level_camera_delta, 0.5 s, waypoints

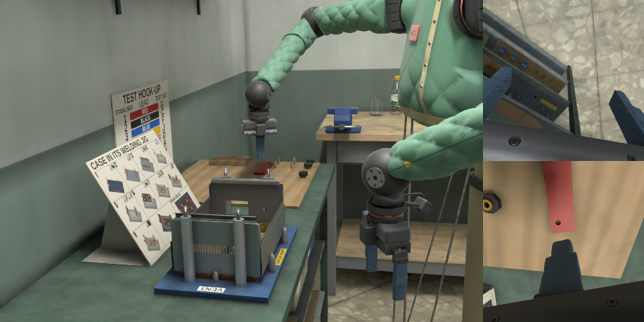R 47 442 1831, 0 100 0, 100 0 9, 0. L 251 481 962, 0 100 0, 17 0 -98, 110. Base. Camera 583, -1 24 97, 100 4 0

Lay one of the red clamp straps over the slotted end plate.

R500521525500505500544 L501499501500500500500 B500500501
